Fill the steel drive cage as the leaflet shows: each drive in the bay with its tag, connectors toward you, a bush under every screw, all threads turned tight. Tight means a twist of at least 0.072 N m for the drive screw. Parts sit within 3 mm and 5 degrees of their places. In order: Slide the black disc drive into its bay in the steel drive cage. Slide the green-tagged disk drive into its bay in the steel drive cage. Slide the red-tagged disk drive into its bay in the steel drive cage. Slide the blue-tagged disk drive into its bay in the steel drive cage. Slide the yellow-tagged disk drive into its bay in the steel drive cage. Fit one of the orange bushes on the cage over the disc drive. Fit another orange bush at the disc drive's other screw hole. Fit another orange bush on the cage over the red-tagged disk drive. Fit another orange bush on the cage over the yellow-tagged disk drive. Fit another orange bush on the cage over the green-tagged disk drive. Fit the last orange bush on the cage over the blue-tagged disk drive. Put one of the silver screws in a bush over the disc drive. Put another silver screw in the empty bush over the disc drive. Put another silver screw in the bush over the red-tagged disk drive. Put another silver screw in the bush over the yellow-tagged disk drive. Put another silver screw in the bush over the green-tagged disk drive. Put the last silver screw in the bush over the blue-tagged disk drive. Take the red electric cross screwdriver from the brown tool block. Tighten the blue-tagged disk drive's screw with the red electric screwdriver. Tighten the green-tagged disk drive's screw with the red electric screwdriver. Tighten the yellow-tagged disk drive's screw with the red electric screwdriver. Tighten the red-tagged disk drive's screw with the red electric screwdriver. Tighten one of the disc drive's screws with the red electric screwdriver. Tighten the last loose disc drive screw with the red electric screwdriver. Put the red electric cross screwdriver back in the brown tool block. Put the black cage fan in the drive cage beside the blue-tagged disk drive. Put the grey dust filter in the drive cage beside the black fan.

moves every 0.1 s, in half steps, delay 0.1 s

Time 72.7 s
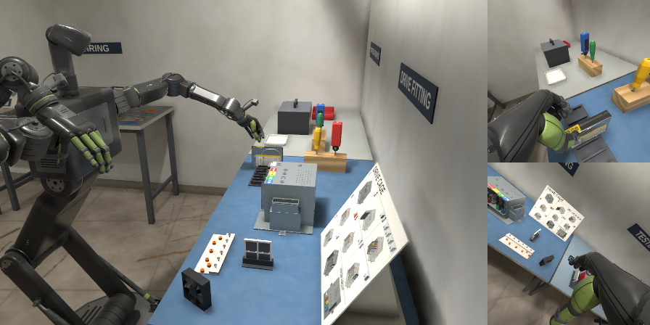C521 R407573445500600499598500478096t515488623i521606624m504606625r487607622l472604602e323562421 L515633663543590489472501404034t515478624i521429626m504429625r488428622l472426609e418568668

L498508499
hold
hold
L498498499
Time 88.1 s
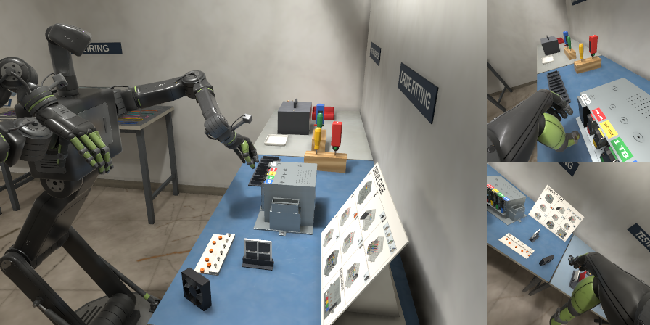C521 R407574445500600500598500478096t515488623i521606624m504606625r487607622l472604602e323562421 L506622570544590491478501402033t515477624i521430625m504429625r487429622l473427609e450558615

L505470527
L502484513
hold
L499498504
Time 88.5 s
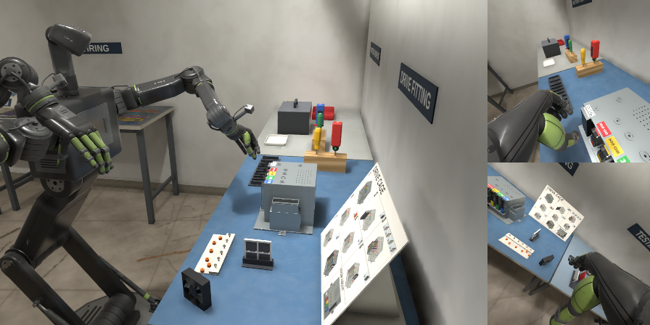C521 R407574445500600500598500478096t515488623i521606624m504606625r487607622l472604602e323562421 L506618573543590491478501402033t515477624i521430625m504429625r487429622l473427609e449556618

L499498504
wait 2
B502502501
B509509505
R501498504 B518518510
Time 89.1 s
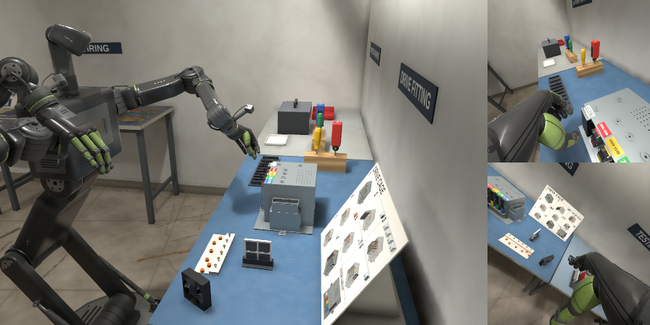C521 R407574445500600500598500478096t515488623i521606624m504606625r487607622l472604602e323562422 L506618573544590491478501402033t515477624i521430625m504429625r487429622l473427609e449556619

B527527516
B534535520
B539541523
B542545525
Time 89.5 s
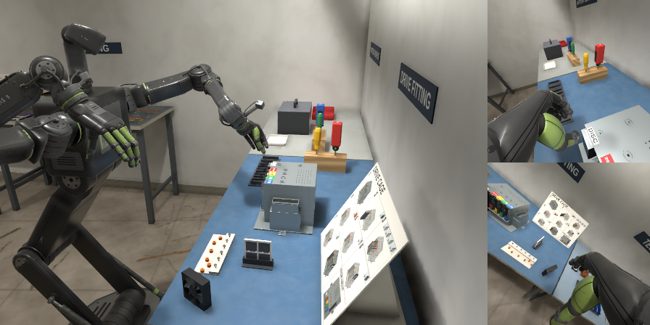C521 R427574458500600500599500483096t515488623i521606624m504606625r487607622l472604602e350562432 L520618592544590494484501401033t515477624i521430625m504429625r487429622l473427609e463556637

B543545526
B541543524
B537539522
B532533519
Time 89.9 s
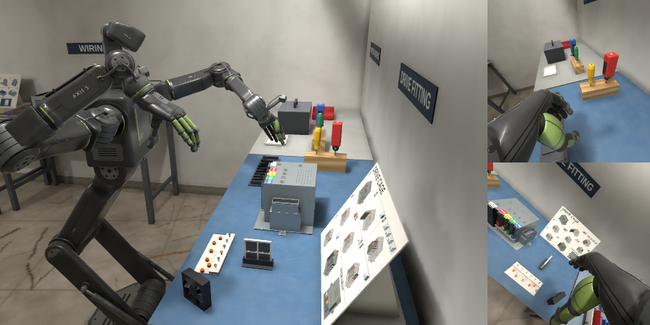C521 R454574478499600499599500490096t515488623i521606624m504606625r487607622l472604602e373562444 L538618617544590496490501400033t515477624i521430625m504429625r487429622l473427609e475556655

B525526515
B517517510
B508508505
hold
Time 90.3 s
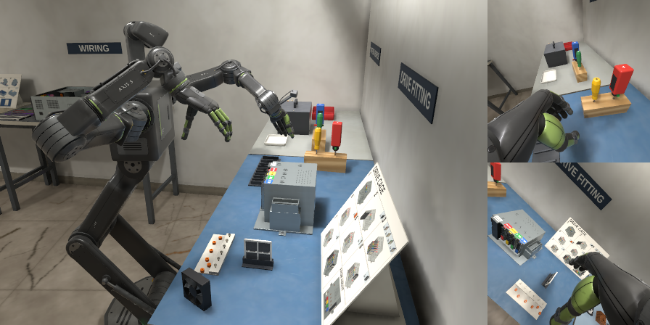C521 R471573493499600499600501494096t515488623i521606624m504606625r487607622l472604602e391562454 L548618636544590498495501400033t515477624i521430625m504429625r487429622l473427609e483555670

hold
hold
hold
hold
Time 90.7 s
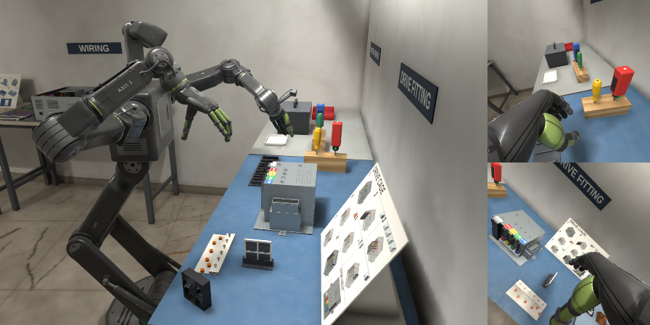C521 R470573491500600500600500495096t515488623i521606624m504606625r487607622l472604602e392562455 L547617635545589499495501400033t515477624i521430625m504429625r487429622l473427609e484555670

hold
hold
hold
hold
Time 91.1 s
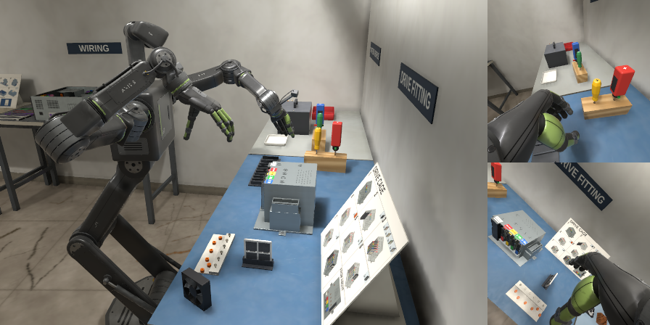C521 R472574492500600500600500495096t515488623i521606624m504606625r487607622l472604602e393562455 L548618635544590499495501400033t515477624i521430625m504429625r487429622l473427609e484556670

E488503
E462508
E428515
L498500504 E396521
